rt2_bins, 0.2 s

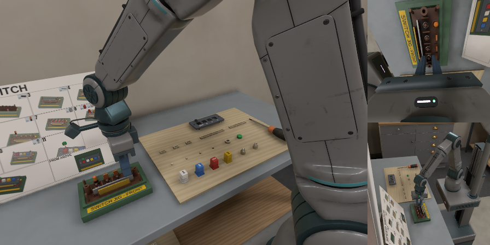R 438 237 913, 0 0 -100, 100 0 0, 15. Camera 14 280 1270, 77 -41 -49, -49 -87 -4

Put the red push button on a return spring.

0 128 127 136 128 128 128 220
